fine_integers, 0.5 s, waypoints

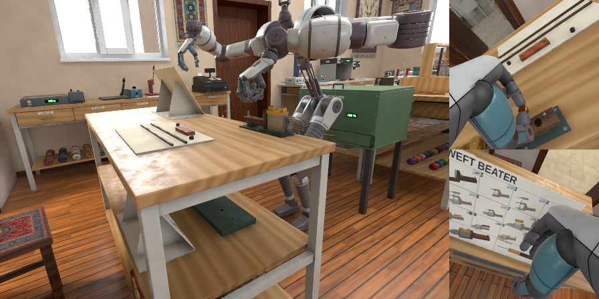R 595 -335 1095, -26 16 -95, 96 0 -26, 50, tips 21 23 153, 30 93 155, 6 93 155. L 593 399 922, -1 1 -100, -99 -12 0, 2, tips 24 -42 133, 27 -73 135, 9 -56 78. Camera 1108 1272 1034, -39 -88 -29, -91 42 -4
59539,-33467,109467,-20238,-19872,1064,5033,2094,2251,15326,2973,9348,15491,559,9299,15459,59335,39904,92250,-23490,20829,155,215,2436,-4183,13307,2683,-7291,13507,893,-5587,7827

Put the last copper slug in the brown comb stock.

59696,-33427,109405,-20237,-19873,1093,5096,2106,2150,15338,2970,9352,15488,562,9304,15454,59055,40056,87246,-23422,21010,121,0,2505,-4611,13109,2808,-6898,13339,890,-5590,7863
